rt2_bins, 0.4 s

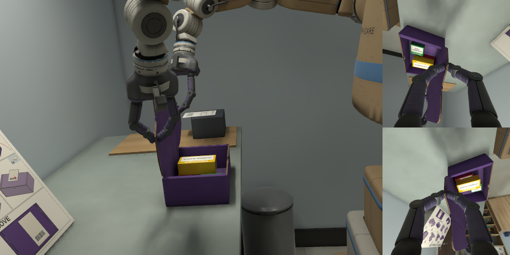R 551 -93 167, 12 38 -92, -95 31 0, 0, tips 0 -7 145, 0 6 145. L 522 181 167, 20 -35 -92, 87 50 0, 0, tips 0 6 144, 0 -7 145. Base. Camera 280 827 344, 25 -94 -24, -97 -23 -11

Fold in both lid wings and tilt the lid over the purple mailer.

0 119 130 128 131 154 75 255 128 128 128 128 128 128 119 125 128 119 152 180 254 128 128 128 128 128 128 128 128 128
